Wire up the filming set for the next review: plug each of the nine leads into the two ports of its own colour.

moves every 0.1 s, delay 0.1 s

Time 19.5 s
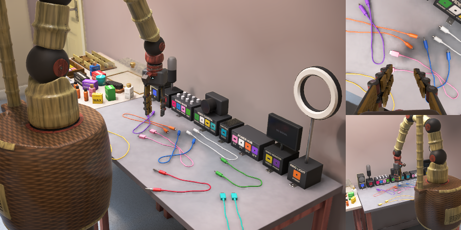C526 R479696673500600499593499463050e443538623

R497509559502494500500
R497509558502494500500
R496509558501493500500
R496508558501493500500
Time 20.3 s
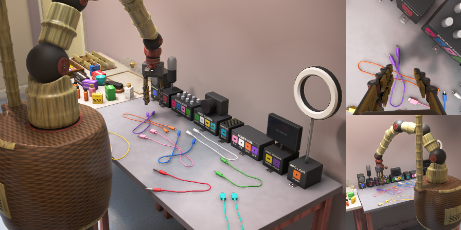C526 R475704719500600499598500480050e442561651

R499499509501499500500
R500498502
hold
hold
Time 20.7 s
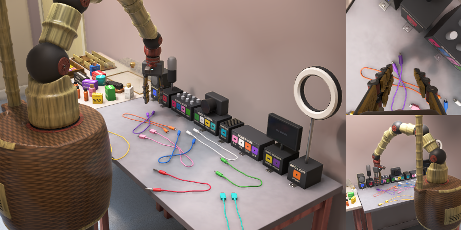C526 R475704722500600500598500481050e442562652

hold
hold
R500497497
hold
hold
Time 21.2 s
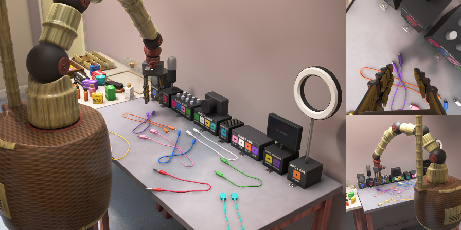C526 R475704722500600500598500481050e442562652

hold
R499499504500500500476
R499503510
R499514519500499500500
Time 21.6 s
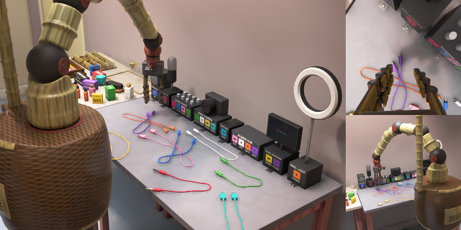C526 R475704723500600500598500481050e442562652

R499525523
R499532519501499500500
R499532511
R499525502
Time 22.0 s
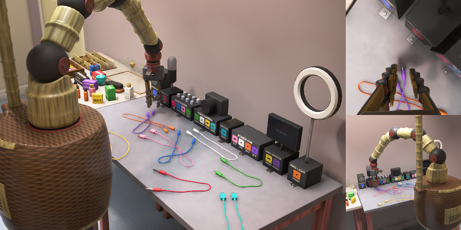C526 R474717732500600499598500482026e443576660

R499516499
R500507499
R499505498
hold
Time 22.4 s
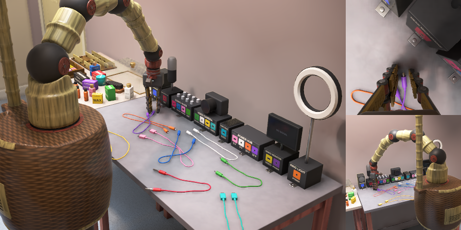C526 R474721732500600500598500482026e443579661

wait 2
R500501499
R499500497
R499498494
R498498489
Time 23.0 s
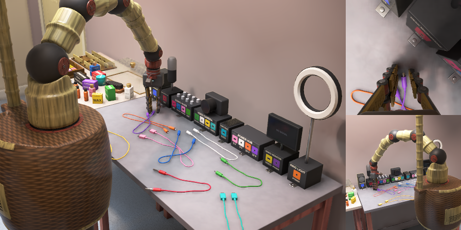C526 R474721732500600501598500482026e443579661

R498498484
R497498482
R497498483
R498498488
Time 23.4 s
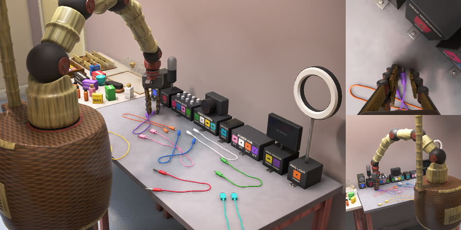C526 R473721726500600501598500482026e443575658

R499498492
hold
hold
hold
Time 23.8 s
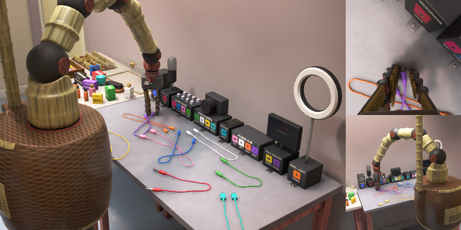C526 R473721724500600500598500482026e443575658

R500499496500500500493
R499499493
R498500488
R497500485
R498500486
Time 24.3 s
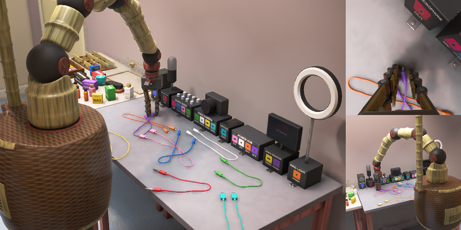C526 R473722722500600501598500482019e443574657

R499500489
hold
hold
hold
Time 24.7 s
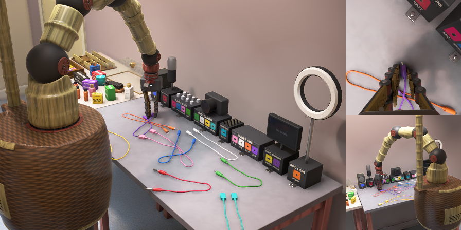C526 R473722719500600501598500482019e443572656

R499500498500499500491
R499500498500499500491
R499500498499500500491
hold
R500500498500500500483
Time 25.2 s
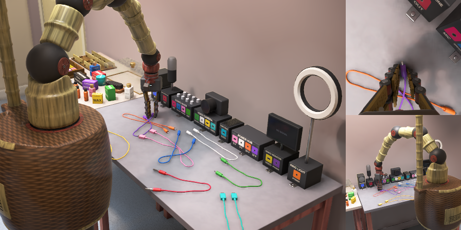C526 R472722719500600500598500482017e443572656

hold
hold
hold
hold
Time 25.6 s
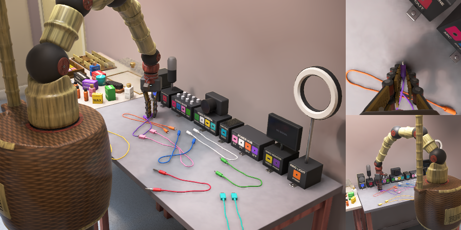C526 R472722718500600501598500482011e443572656

hold
R500500499500500500510
R500500499500500500507
hold
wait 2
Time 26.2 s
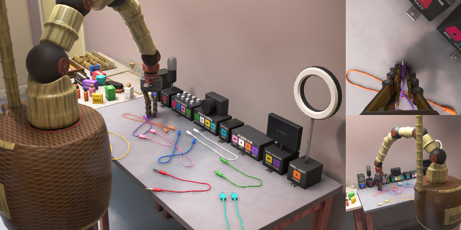C526 R472722718500600501598500482014e443572656

R500500499
R500499498
R500498497
R499497497
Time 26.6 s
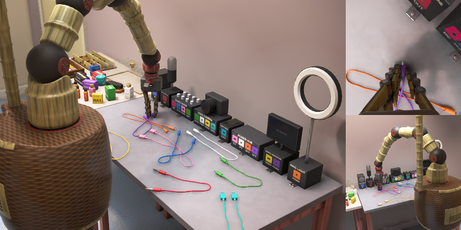C526 R473722718500600501598500482017e443572656

R499498496
R499499497
R500500498
hold
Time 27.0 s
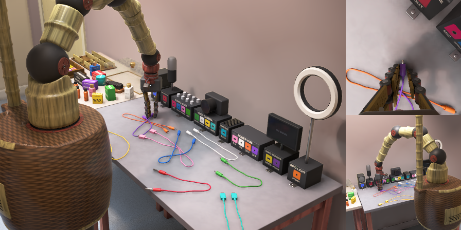C526 R472722718500600501598500482018e443571655

R500500498500500500491
R500500498500500500491
R500500498500500500491
hold
R499500499500500500487
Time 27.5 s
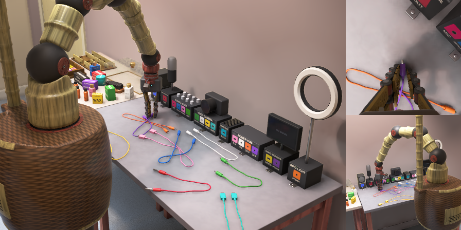C526 R473722718500600501598500482012e443572655

hold
hold
hold
hold
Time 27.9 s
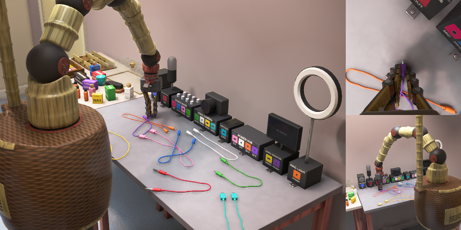C526 R472722718500600501598500482011e443572655

hold
R499492499
R500483498
R502465494500501500500
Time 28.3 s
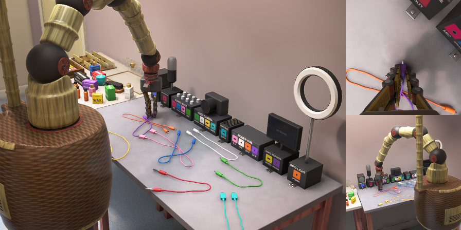C526 R472721717500600500598500482010e443571655

R505452487500502500500
R511447477500504500500
R516453466499505501500
R520460458499506501500
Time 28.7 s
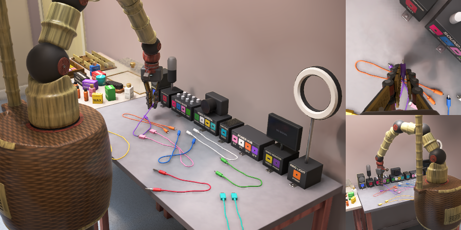C526 R475703711500600501598500479010e443554645

R522466454499507500500
R523474452499508500500
R523481451499508500500
R523489451499507500500
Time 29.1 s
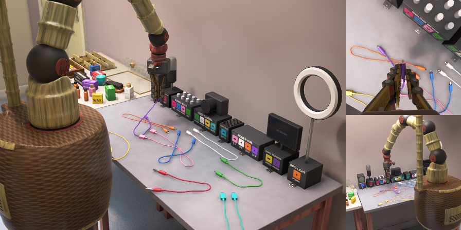C526 R484691694500600501595501469010e445543632

R524495451499507500500
R524498451499507500500
R523499451499508500500
R523498451500508499500
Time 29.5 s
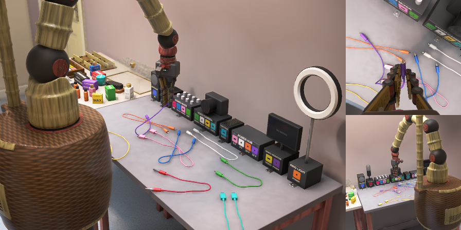C526 R494690675499600501592501460010e450539622

R522498451500507499500
R524498452499507499500
R525499453499507500500
R527501455499508500500
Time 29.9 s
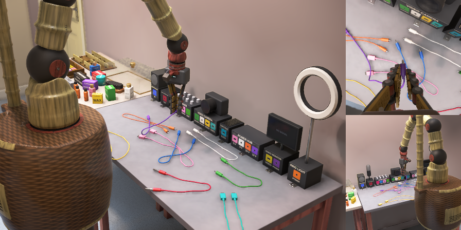C526 R503690658500600501588501452010e454538615

R530502457499508500500
R533506459499507499500
R536510461499507499500
R538513462500507499500
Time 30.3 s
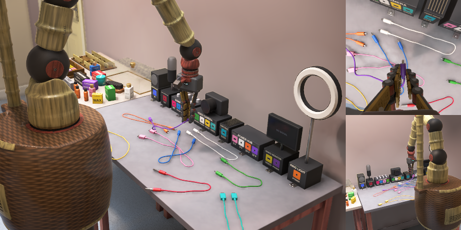C526 R517692640500600500582500442010e463540605

R541514464500508499500
R542514465500508499500
R543514466499507499500
R543514466499507499500
